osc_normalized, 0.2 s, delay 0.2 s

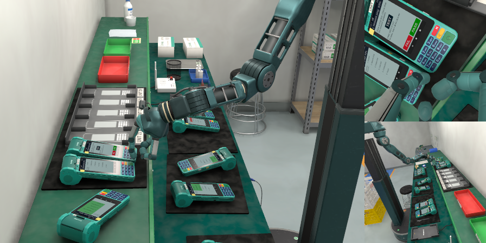R 578 345 230, 48 5 -88, -88 -6 -48, 9, tips 0 0 153, 17 10 113, -17 10 113. Base. Camera 385 1474 906, 4 -89 -44, -100 -6 3

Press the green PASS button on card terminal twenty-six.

[0.018, -0.037, -0.006, 0.000, 0.000, 0.000, 0.87, 0.000, 0.000, 0.000, 0.000, 0.000, 0.000, 0.000, 0.000, 0.000, 0.000, 0.000, 0.000]
